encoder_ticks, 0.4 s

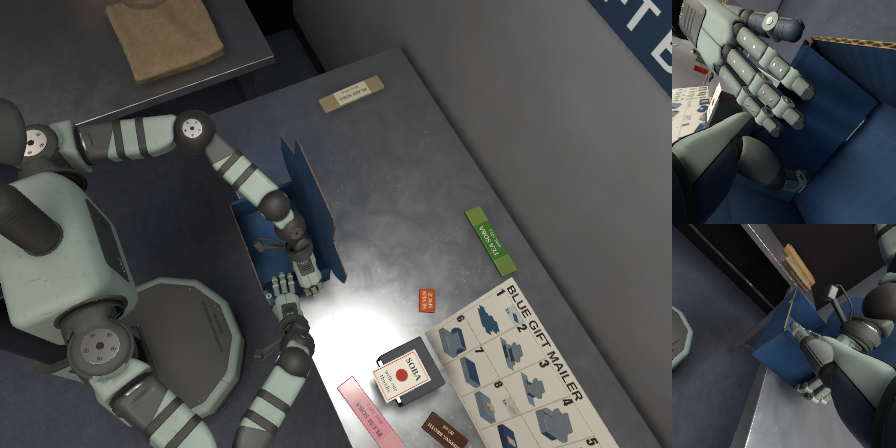R joints 77 72 85 115 41 -15 -123, 397 -204 856, 2 12 -99, 23 97 12, 25, tips 46 87 63, 23 121 81, 3 129 86, -15 122 82. L joints 90 -7 67 67 38 -11 -106, 481 -146 830, 13 12 -98, 6 99 13, 46, tips 12 -8 104, 18 -67 105, 3 -66 105, -10 -67 102. Torso joints 732. Base. Camera 338 -501 2097, 20 33 -92, 90 -43 4
2928,2872,3018,3359,2510,1876,645,25,46,87,63,23,121,81,3,129,86,-15,122,82,3074,1972,2814,2806,2483,1921,847,46,12,-8,104,18,-67,105,3,-66,105,-10,-67,102,732,0,0,2048

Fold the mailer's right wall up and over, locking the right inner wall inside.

2927,2918,3019,3392,2487,1872,654,25,46,88,63,22,120,82,3,128,86,-15,122,81,3073,1964,2813,2797,2483,1918,848,39,12,-9,104,18,-61,105,3,-59,105,-10,-59,102,732,0,0,2048
